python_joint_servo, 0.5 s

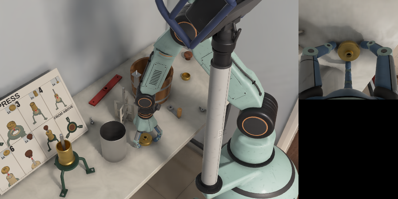R joints -43 34 125 -18 16 -120, 262 269 15, -1 0 -100, -100 1 1, 70, tips 0 -43 147, 37 22 146, -37 21 147. Torso joints 279. Base. Camera -568 685 1205, 62 -32 -72, -44 -90 2
arm.servo_j([-0.742, 0.591, 2.188, -0.314, 0.279, -2.087])
arm.gripper.move(0.070)
arm.move_thumb(0.000, -0.043, 0.147)
arm.move_index(0.037, 0.022, 0.146)
arm.move_middle(-0.037, 0.021, 0.147)
torso.move(0.279)
base.move(0.000, 0.000, 0.000)

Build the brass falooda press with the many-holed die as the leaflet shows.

arm.servo_j([-0.745, 0.593, 2.188, -0.352, 0.278, -2.048])
arm.gripper.move(0.052)
arm.move_thumb(0.000, -0.031, 0.147)
arm.move_index(0.027, 0.016, 0.146)
arm.move_middle(-0.027, 0.015, 0.146)
